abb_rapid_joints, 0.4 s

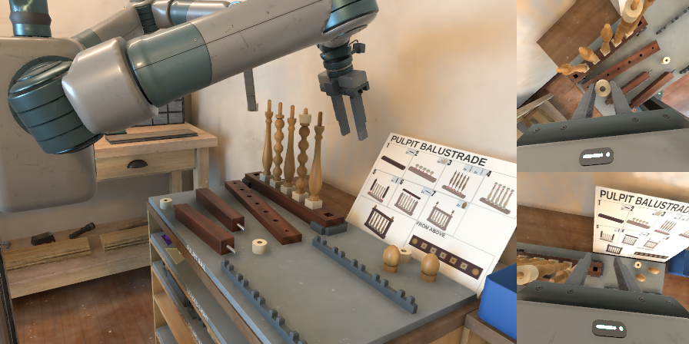R joints 115 21 -111 84 -86 70 61, 764 -105 290, 38 0 -92, 1 -100 0, 54. L joints 122 38 -109 100 -69 80 27, 624 194 326, 12 -8 -99, -50 -87 1, 35. Torso joints 752. Base. Camera 32 -869 497, 48 82 -30, 87 -50 3
T_ROB_R: MoveAbsJ [114.7,21.4,-111.3,83.6,-85.6,69.9,60.6], vmax, fine, tool0;
T_ROB_R: g_MoveTo 53.9;
T_ROB_L: MoveAbsJ [121.6,38.1,-108.7,99.7,-69.2,80.5,27.4], vmax, fine, tool0;
T_ROB_L: g_MoveTo 34.5;
Set_torso [751.6];
Set_base [0.0,0.0,0.0];

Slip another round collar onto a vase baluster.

T_ROB_R: MoveAbsJ [110.0,31.0,-114.9,89.4,-92.2,63.8,58.9], vmax, fine, tool0;
T_ROB_L: MoveAbsJ [121.1,28.9,-107.6,78.2,-65.8,85.8,16.1], vmax, fine, tool0;
T_ROB_L: g_MoveTo 21.9;
Set_base [-0.1,0.0,0.0];
